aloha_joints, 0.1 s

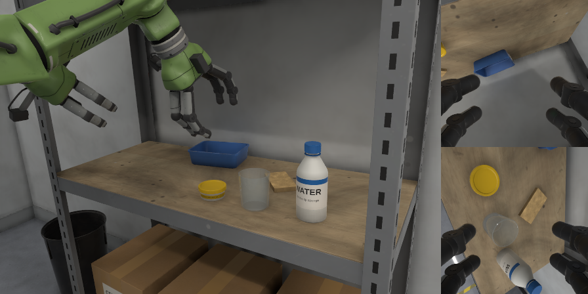R joints 1 -35 38 108 145 95 159, 460 -230 205, 52 -11 -85, 84 -13 53, 76, tips 18 -46 147, 18 46 147, -18 46 147, -18 -46 147. L joints -75 -51 65 80 90 106 116, 350 -11 230, 82 14 -56, 8 94 34, 70, tips 18 43 147, 18 -43 147, -18 -43 147, -18 43 147. Torso joints 642. Camera -91 -627 338, 79 55 -28, 56 -83 -5
[-1.313, -0.893, 1.136, 1.392, 1.578, 1.856, 2.022, 0.55, 0.018, 0.043, 0.147, 0.018, -0.043, 0.147, -0.018, -0.043, 0.147, -0.018, 0.043, 0.147, 0.016, -0.606, 0.664, 1.879, 2.538, 1.655, 2.779, 0.60, 0.018, -0.046, 0.147, 0.018, 0.046, 0.147, -0.018, 0.046, 0.147, -0.018, -0.046, 0.147, 0.642]

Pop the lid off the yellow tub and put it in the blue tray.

[-1.361, -0.895, 1.117, 1.340, 1.486, 1.810, 1.931, 0.55, 0.018, 0.043, 0.147, 0.018, -0.043, 0.147, -0.018, -0.043, 0.147, -0.018, 0.043, 0.147, -0.166, -0.586, 0.660, 1.848, 2.401, 1.614, 2.746, 0.61, 0.018, -0.047, 0.146, 0.018, 0.046, 0.146, -0.018, 0.046, 0.146, -0.018, -0.046, 0.146, 0.642]
